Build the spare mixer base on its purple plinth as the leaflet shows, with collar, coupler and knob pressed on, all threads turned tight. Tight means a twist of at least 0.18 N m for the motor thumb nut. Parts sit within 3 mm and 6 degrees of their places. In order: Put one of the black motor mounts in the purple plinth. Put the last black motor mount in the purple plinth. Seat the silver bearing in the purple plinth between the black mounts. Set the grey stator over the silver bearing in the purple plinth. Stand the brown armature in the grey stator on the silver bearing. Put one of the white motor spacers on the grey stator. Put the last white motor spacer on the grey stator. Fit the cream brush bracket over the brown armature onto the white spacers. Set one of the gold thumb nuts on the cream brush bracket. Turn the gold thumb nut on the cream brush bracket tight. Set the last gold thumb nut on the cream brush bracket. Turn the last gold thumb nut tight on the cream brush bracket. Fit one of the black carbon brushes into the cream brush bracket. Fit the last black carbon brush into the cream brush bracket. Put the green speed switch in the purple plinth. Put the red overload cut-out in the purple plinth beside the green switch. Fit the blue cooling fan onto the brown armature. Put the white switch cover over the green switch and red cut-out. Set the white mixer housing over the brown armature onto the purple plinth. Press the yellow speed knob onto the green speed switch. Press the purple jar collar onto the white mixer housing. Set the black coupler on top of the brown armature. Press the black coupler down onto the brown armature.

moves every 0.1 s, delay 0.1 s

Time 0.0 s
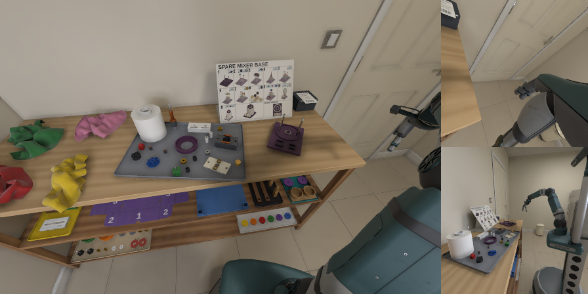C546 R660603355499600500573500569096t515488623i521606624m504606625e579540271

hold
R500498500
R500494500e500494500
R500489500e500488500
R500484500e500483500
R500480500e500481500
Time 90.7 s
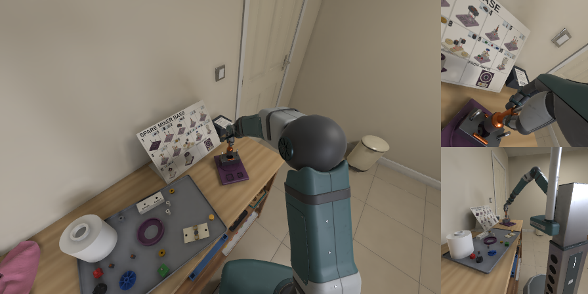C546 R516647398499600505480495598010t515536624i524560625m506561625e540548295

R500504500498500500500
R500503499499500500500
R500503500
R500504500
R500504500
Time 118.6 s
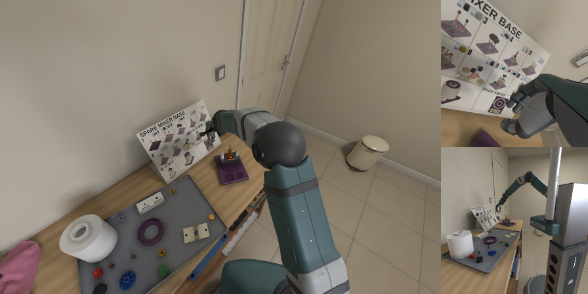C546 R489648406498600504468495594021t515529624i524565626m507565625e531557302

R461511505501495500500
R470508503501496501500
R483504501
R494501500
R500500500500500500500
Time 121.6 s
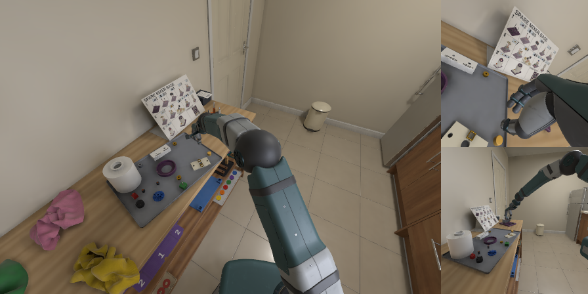C546 R473652409497600504461495592021t515529624i524565626m507565625e523566308

B480500496
B488500497
hold
hold
hold
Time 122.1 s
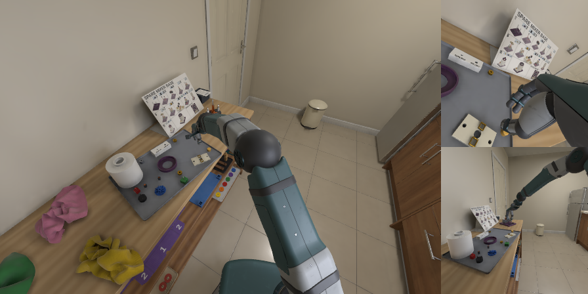C546 R473652409497600504461495592021t515529624i524565626m507565625e523566308

hold
hold
R500512499500498499500t500491500i500509500m500509500
R500526499500497497500t500479500i500521500m500521500
R499535499499496496500t500478500i500522500m500522500
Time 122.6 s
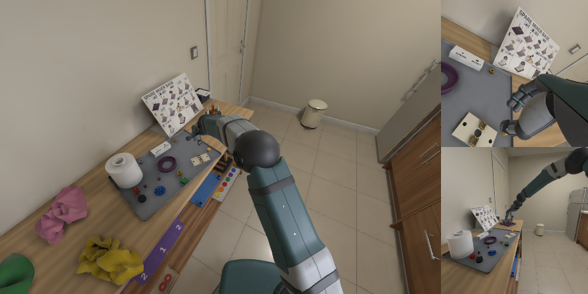C546 R473654409498600504460495591025t515527624i524567626m507567625e522567308

R499538498499496496500
R499533498500497497500
R499525499500498499500
R500513500
hold
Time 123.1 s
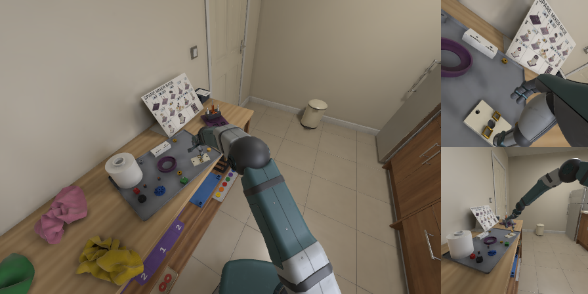C546 R473672408503600503454498589069t515505624i524589626m507589625e520576312

hold
hold
R500506500
R500512501
R501515501
R501515500
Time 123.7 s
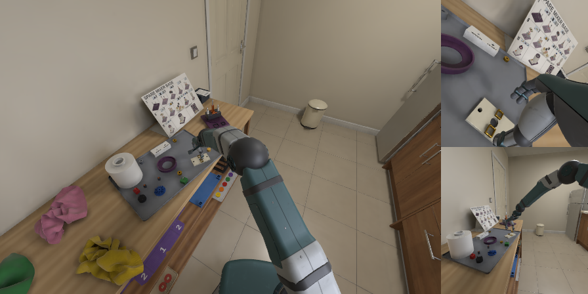C546 R473675408503600503454498589069t515505624i524589626m507589625e519578314

R501514500
R501514501
R501515501
R501514501
R501513500
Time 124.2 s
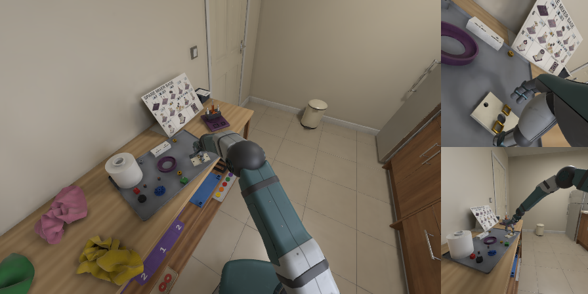C546 R473683408503600503454498589069t515505624i524589626m507589625e519582316

R500511500
R500507500500499500500
hold
R500500500500500500500
hold
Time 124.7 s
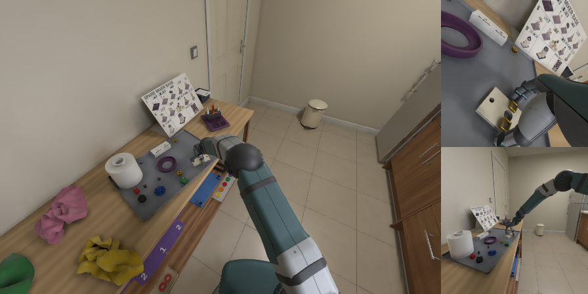C546 R473688409503600503454499589069t515505624i524589626m507589625e518586317

Rt500506500i500496500m500495500
hold
Rt500506500i500496500m500495500
Rt500505500i500496500m500495500
Ri500496500m500495500
Rt500504500i500496500m500495500
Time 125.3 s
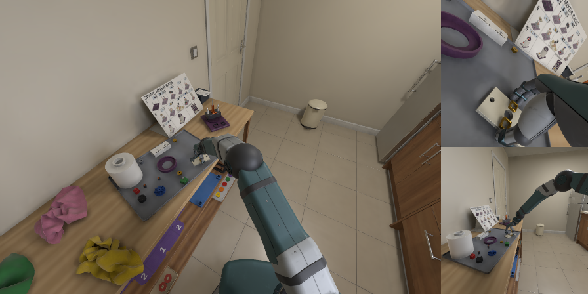C546 R473688409503600503454499589057t516511624i524584626m507583625e518586317

Rt500499500i500495500m500501500
Rt500502500i500499500m500499500
Rt500509499i499498499m500496499
Rt501516498i499495499m499493499
Rt501517498i499493499m499492498
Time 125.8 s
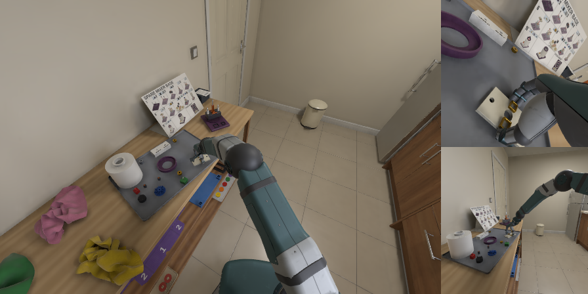C546 R473688409503600503454499589053t515513624i524581625m507581625e518586317

Rt501516498i499492499m500491498
Ri499491499m500490498
Rt500516498
Rm500491499
R501498500
R504489501
R507477503501501500500
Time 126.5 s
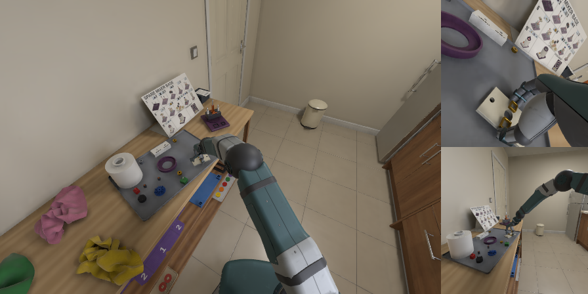C546 R473688408503600503454499589051t515514624i523580625m506580625e518585317

R510466504500502500500
R511458504500502500500
R512455505500502500500
R513454505500502500500
R513454506500502500500
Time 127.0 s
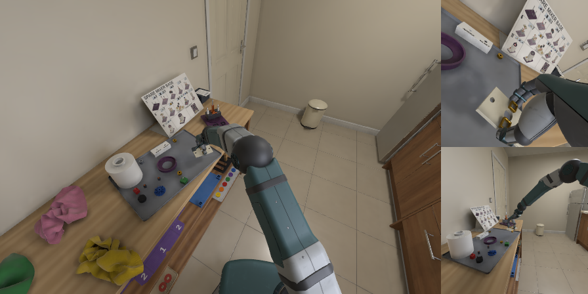C546 R478672410503600504456498590051t515514624i523580625m507580625e522575313

R513454505500502500500
R513454505499502500500
R513455505499502500500
R513457506500502500500
R512460505500502500500
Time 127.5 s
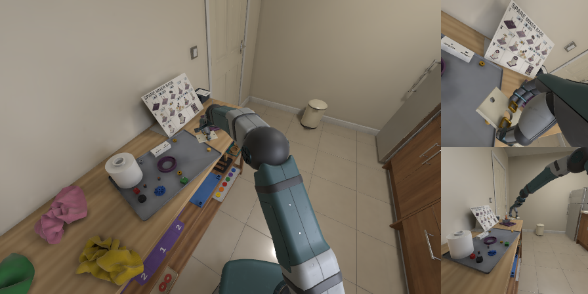C546 R485647413503600503460498592051t515514624i523580625m507580625e527565308

R510465504500502500500
R508473503
R505486502
hold
hold
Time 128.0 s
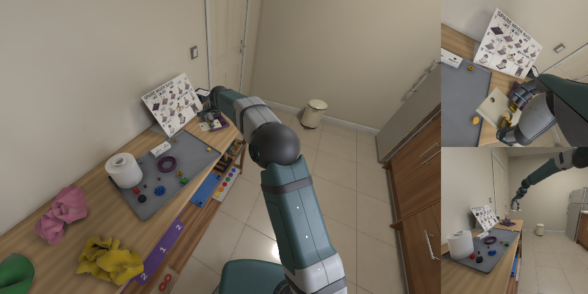C546 R490629415504600503463498593051t515514624i523580625m507580625e530561306

R500500500
hold
B505500500
Ri500493500 B514500499
B524500498
B533500497
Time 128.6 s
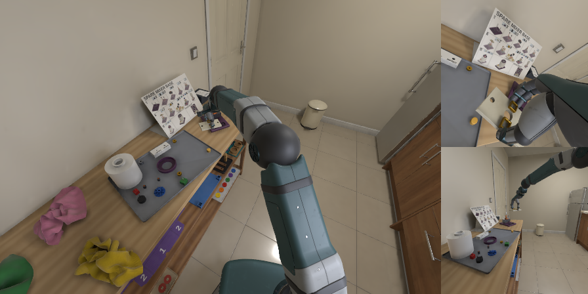C546 R490628416504600504463498593051t515514624i524580625m507580625e530561307

B541500496
B549500496
B556500496
B561500495
B564500494
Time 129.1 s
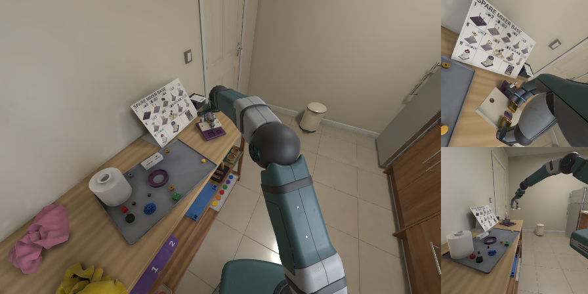C546 R490629415504600504463498593051t515514624i524580626m507580626e530561306

B567499494
B568499494
B568500496
B566500497
B564500495
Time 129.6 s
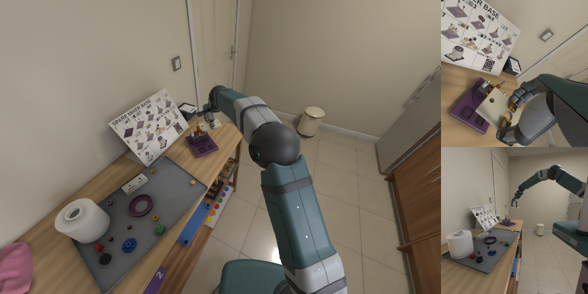C546 R490629415504600503463498593051t515514624i524580626m507580626e531561309

B559500494
B552500495
B545500496
B538500497
B530500497
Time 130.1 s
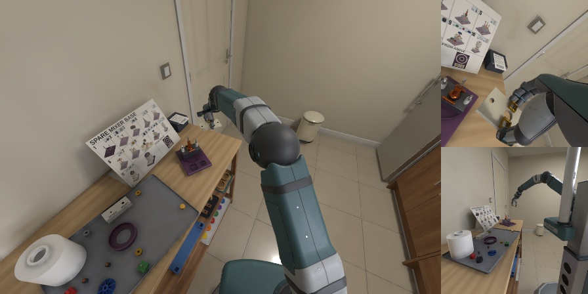C546 R490629415504600503463498593051t515514624i524580626m507580626e530561305

B520500498
B510500499
B502500504
B499500514
B499500528
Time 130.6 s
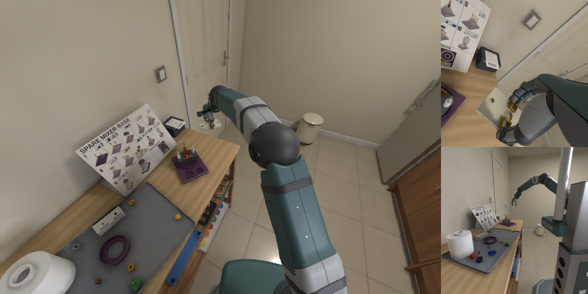C546 R490629415504600503463498593051t515514624i524580626m507580626e530561305

R499500500 B500500541
B500500552
R499499499 B500500561
R499499499 B500500568
B500500572
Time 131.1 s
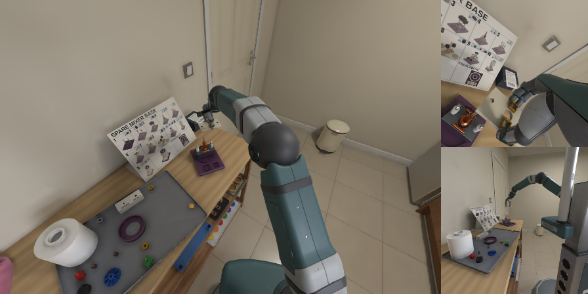C546 R489629415504600503462498593051t515514624i524580626m507580626e530561305

R500500500 B500500575
B500500575
B500500573
B500500568
B500500560
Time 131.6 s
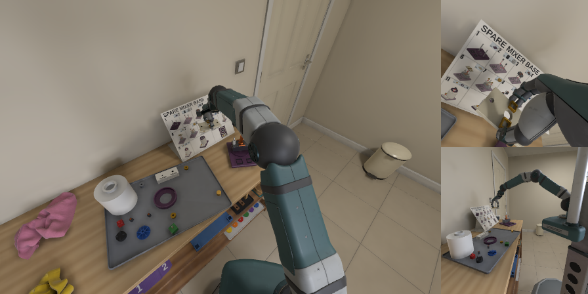C546 R489629415504600503462498593051t515514624i524580626m507580626e530561306

B500500550
R501500500t502517498m499490497 B500500540
B500500527
R501499500 B500500514
R502499500
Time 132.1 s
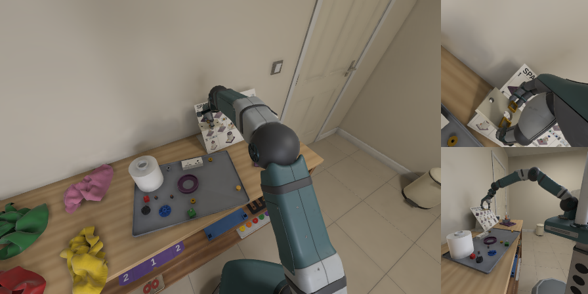C546 R490629415504600503462498593051t516513624i524580626m506579625e530561306

hold
hold
hold
R511497501500502500500
R525494503500504500500
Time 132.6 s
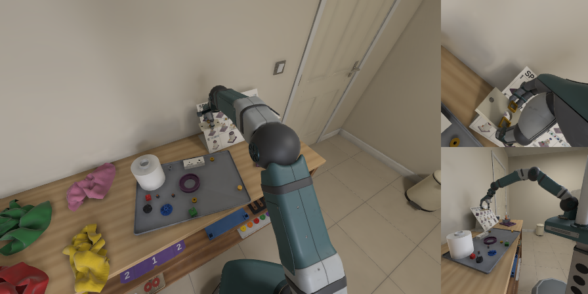C546 R490629415504600503463498593051t516513624i524580626m506579625e530561306

R538498504500506500500t499517498m500492498
R546505505500508500500
R550508505500509500500
R551509505500509500500
R551509505500509500500
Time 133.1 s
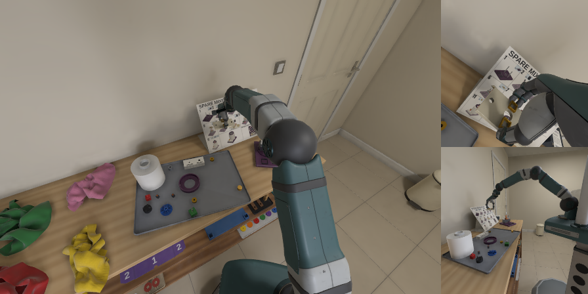C546 R507629417503600503472498596051t515513624i524580626m506580625e538557305

R551509506500508500500
R552509506500508500500
R552509505500509500500
R552509505500509500500
R552509506500509500500
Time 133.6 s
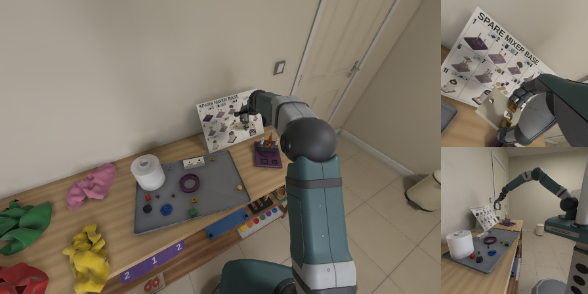C546 R537635420503600502490498599051t515514624i524580626m506580625e547557306

R552509506500509500500
R552509505500508500500
R548508504500508500500
R542507504500507500500
R534505504500505500500
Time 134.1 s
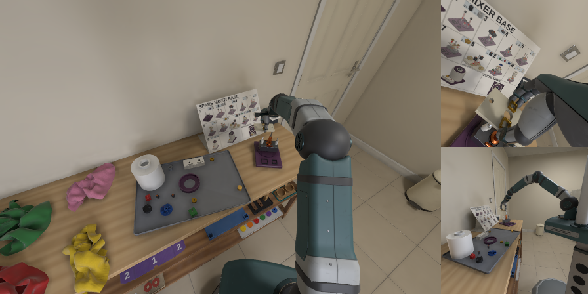C546 R564640423503600502506498600051t515514624i524580626m506580625e557561309

R526504502500504500500
R514502501
R505500500
hold
hold
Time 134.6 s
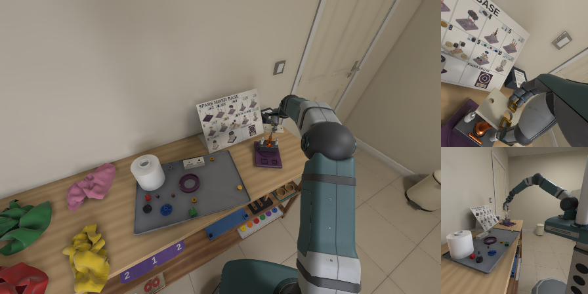C546 R575642424502600501512498599051t515514624i524580626m506580625e561564311

R500509500500499499500
R500518500
R500523500500499499500
R500523500
R500520500
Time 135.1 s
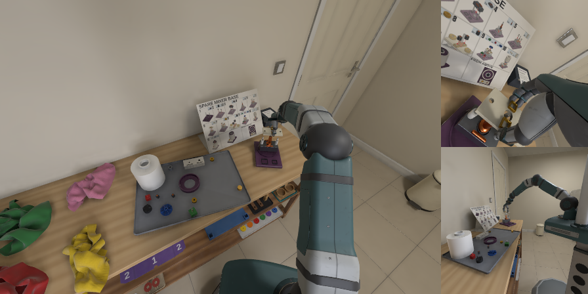C546 R575649424504600501511498599051t515514624i524580626m506580625e561566312

R500516500
R500509500
hold
hold
hold
R500501500
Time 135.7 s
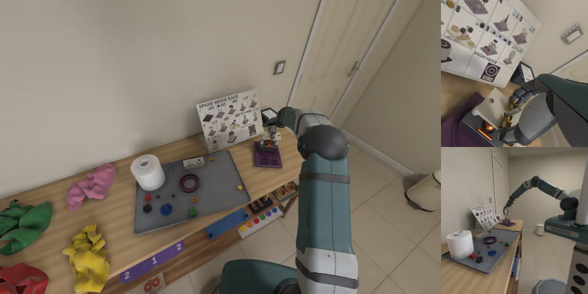C546 R575655424504600501511498599051t515514624i524580626m506580625e561568314

R500503500
R500504500
R500505500
R500505499
R500505499
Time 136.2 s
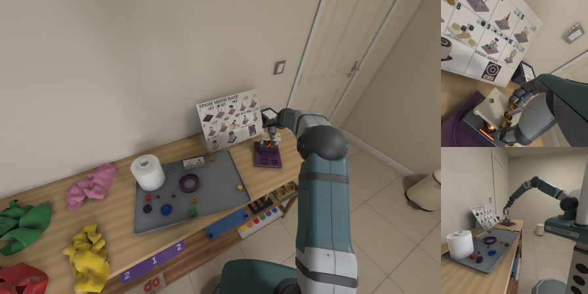C546 R575657424504600501511498599051t515514624i524580626m506580625e561569314

R500505500t502517497i499492499m501491498
R500505500
R500505500
R500505500
R500505500
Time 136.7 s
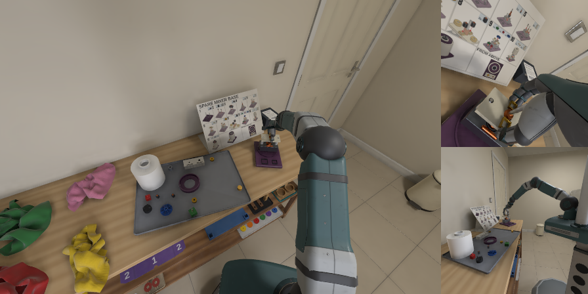C546 R575660424504600501511498599051t515513624i524580625m507580625e562570315

R500505500
R500505499
R500505499
R500504500
R500503500
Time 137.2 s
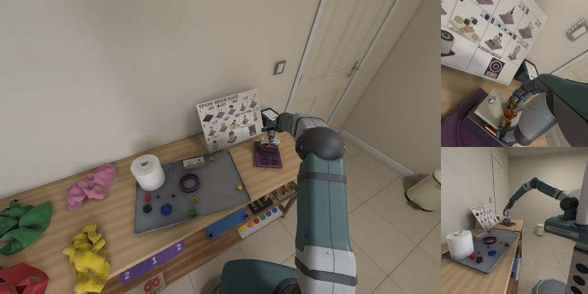C546 R575662424504600502511498599051t516514624i524580625m507580625e562571316

hold
R500500500
hold
hold
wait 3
R499491500
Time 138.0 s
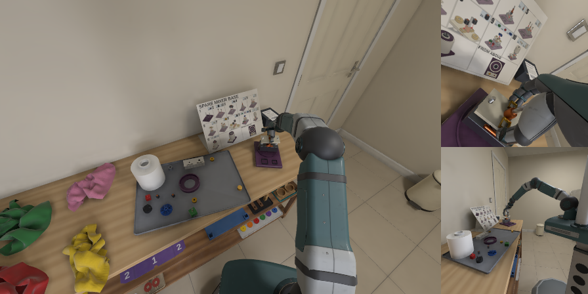C546 R575662424504600502511498599051t516513624i524580625m507579625e562571316

R499482500
R500477500
R500477500
R500477500
R500477500
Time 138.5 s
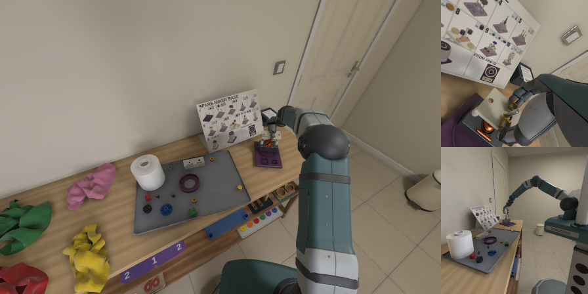C546 R575653424504600502511498599051t516513624i524580625m507579625e561568313

R500478500
R500481500
R500489500
R500496500
hold
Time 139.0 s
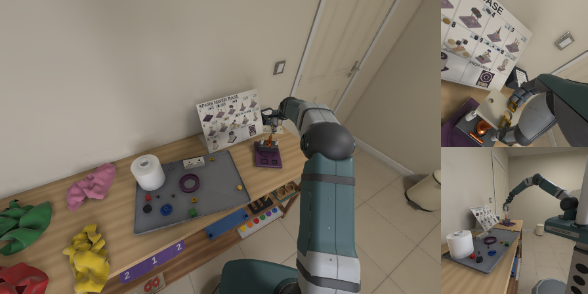C546 R575644424504600501511498599051t516513624i524580625m507579625e561564311

hold
R500508500
R501516500501499499500
R501520500
R500519500
R500517500
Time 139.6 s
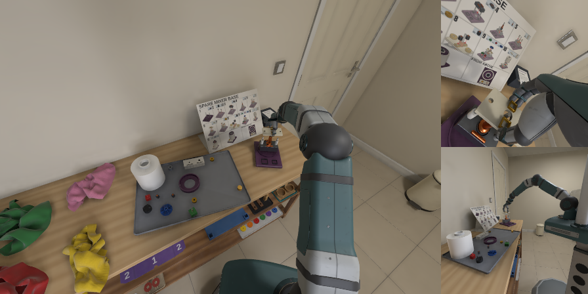C546 R575649424505600502510497600051t516513624i524580625m507579625e561566312

R500514500
R500507500
R500502499
hold
hold
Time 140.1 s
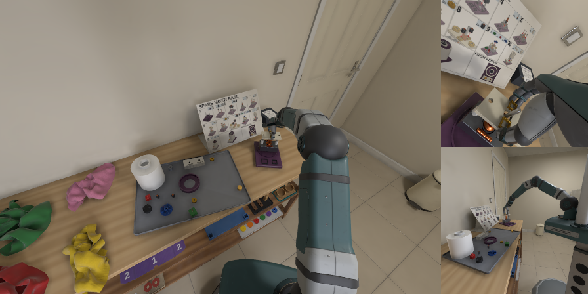C546 R575655424505600502510497599051t516513624i524580625m507579625e561568314

R500500500
R500502500
R500504500
R500505500
R500505500
R500505500
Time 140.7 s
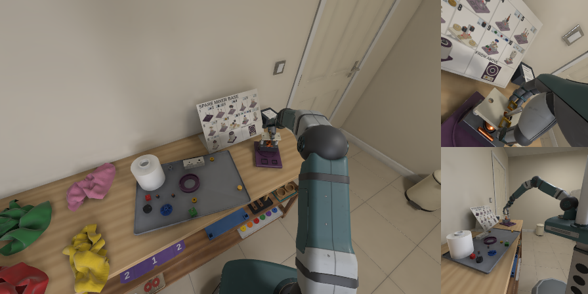C546 R575657424505600502510497599051t516513624i524580625m507579625e561569314

R500505500
R500505500
R500505500
R500505500
R500505500
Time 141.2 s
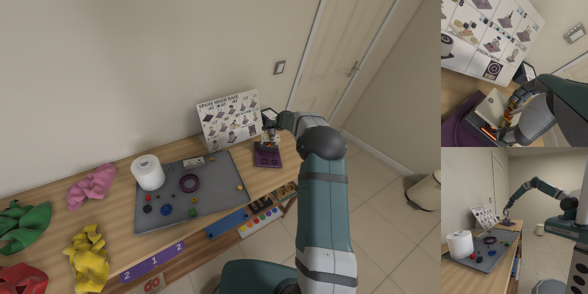C546 R575660424505600502510497599051t516513624i524580625m507579625e561570315

R500505500
R500505500
R500505500
R500505500
hold
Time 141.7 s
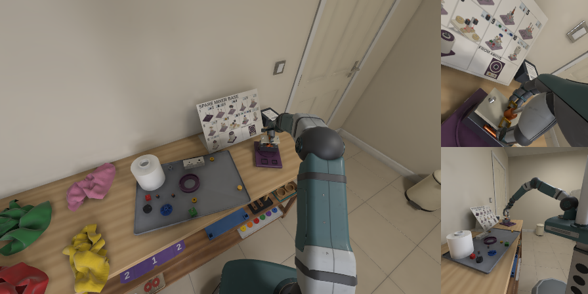C546 R575663424505600502510497599051t516513624i524580625m507579625e562571316

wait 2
Rt500513499i499495500m499494499
Rt500504500i500498500m500498500
Rt500499500i500501500m500501500
Rt500497500i500503500m501503500
Rt500496500i500505500m500505500
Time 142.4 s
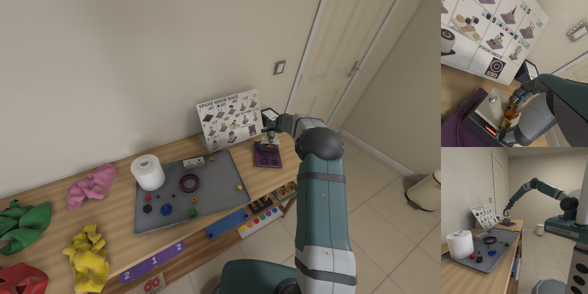C546 R575663424505600502510497599054t515512624i524581626m507581625e562572316

hold
Rm500502500
hold
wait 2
R500488499
R500477499
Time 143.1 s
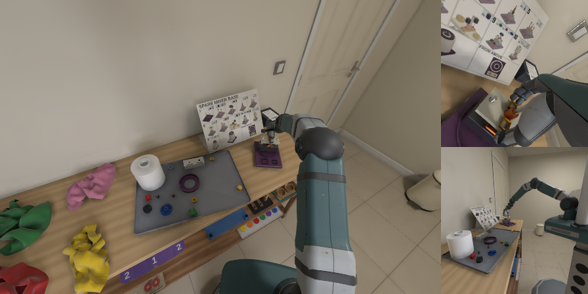C546 R575663424505600502510497600062t515508624i524585626m507585625e562572316

R500471500
R500472500
R500483500
R500494500
hold
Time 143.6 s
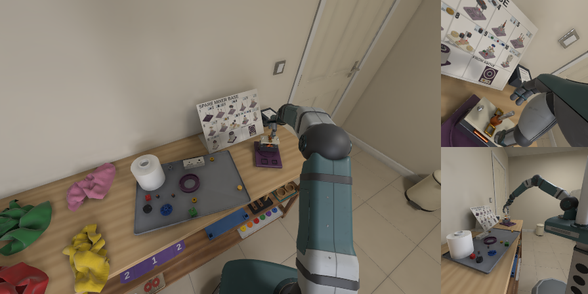C546 R575651424505600502510497599062t515508624i524585626m507585625e561566313

hold
Ri500501500m499500500
Rt500495501i498506501m499489498
Rt500488500i495513500m498467479
Rt500483499i494517498m499462461
Rt500485498i494513497m501475457
Ri496507498
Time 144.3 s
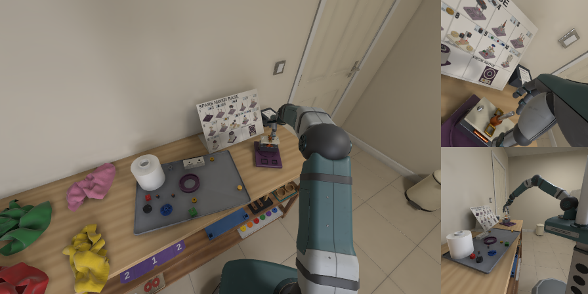C546 R575651424505600502510497599064t515497625i519599626m505552603e561566313

hold
Rm500500496
hold
hold
hold
R489498498500499500500t500512502i500488502
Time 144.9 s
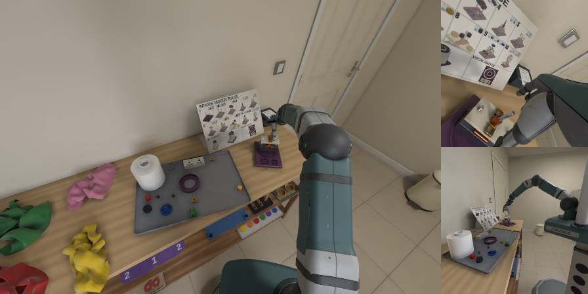C546 R575651424505600502510497599072t515488623i516606624m506544575e561566313

R476498495500497501500t500516502i500482502
R463504492500495501500t500514501i500484501
R455511491500494501500t500510500i500488500
R452515491500493501500t500509500i500489500
R451515491500493501500t500510500i500488500
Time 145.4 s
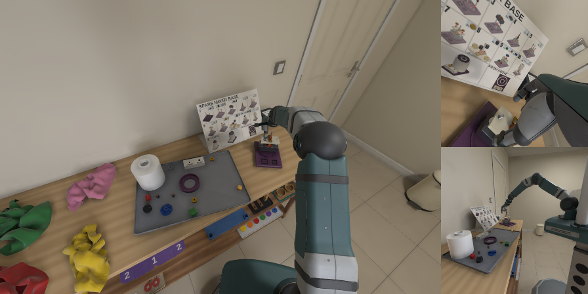C546 R560653421503600503503497600045t515505625i516586626m506544575e556563311

R450515490499493501500t500509500i500495500
R449516490499493501500t500508500i500495500
R450516490500493501500t500499499
R450516490500493501500t500504499i500490499m500500498
R450516490500493501500t500501500i500499500m500500499
